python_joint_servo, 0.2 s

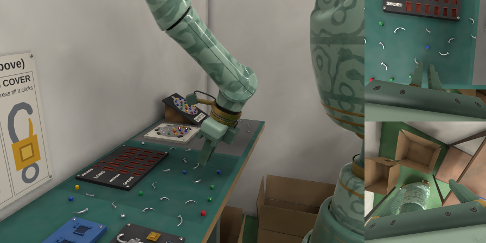R joints 32 -10 15 90 97 155 97, 479 -267 153, 0 0 -100, 0 -100 0, 110. L joints -53 86 -31 132 3 -71 162, 100 428 59, 27 26 -93, 72 -70 1, 13. Torso joints 420. Base. Camera -585 639 392, 93 -21 -31, -22 -97 -1
right.servo_j([0.564, -0.167, 0.266, 1.577, 1.687, 2.706, 1.694])
right.gripper.move(0.110)
left.servo_j([-0.928, 1.496, -0.541, 2.300, 0.049, -1.231, 2.825])
left.gripper.move(0.013)
torso.move(0.420)
base.move(0.000, 0.000, 0.000)

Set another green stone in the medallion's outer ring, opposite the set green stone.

right.servo_j([0.564, -0.167, 0.266, 1.579, 1.682, 2.713, 1.689])
left.servo_j([-0.903, 1.438, -0.672, 2.246, -0.095, -1.228, 2.873])
base.move(0.000, 0.000, 0.001)
